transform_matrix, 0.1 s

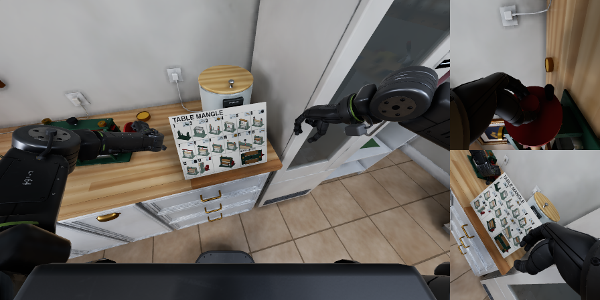R 433 -233 338, 0 0 -100, 82 58 0, 26, tips 13 20 104, 20 59 105, 5 59 106, -8 34 55, -18 33 50. L 640 429 135, 12 84 -52, -95 -5 -31, 27, tips 12 -17 104, 19 -58 105, 5 -56 105, -9 -36 47, -18 -35 43. Base. Head 0 52. Camera 130 0 657, 61 0 -79, 0 -100 0
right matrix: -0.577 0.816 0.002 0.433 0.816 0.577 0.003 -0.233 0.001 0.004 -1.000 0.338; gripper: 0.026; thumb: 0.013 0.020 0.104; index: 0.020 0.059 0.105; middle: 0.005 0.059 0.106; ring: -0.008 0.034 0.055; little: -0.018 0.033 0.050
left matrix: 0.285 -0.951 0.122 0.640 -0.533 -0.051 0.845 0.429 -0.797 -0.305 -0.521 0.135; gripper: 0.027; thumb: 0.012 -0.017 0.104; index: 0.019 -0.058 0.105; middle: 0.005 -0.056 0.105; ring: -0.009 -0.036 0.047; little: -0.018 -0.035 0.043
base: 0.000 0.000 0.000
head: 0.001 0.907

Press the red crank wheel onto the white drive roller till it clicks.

right matrix: -0.578 0.816 0.002 0.432 0.816 0.578 0.004 -0.233 0.002 0.004 -1.000 0.338; gripper: 0.027; thumb: 0.012 0.019 0.104; little: -0.018 0.033 0.049
left matrix: 0.323 -0.940 0.109 0.648 -0.475 -0.061 0.878 0.439 -0.819 -0.336 -0.466 0.090; gripper: 0.013; thumb: 0.014 -0.047 0.095; index: 0.019 -0.044 0.101; middle: 0.005 -0.041 0.098
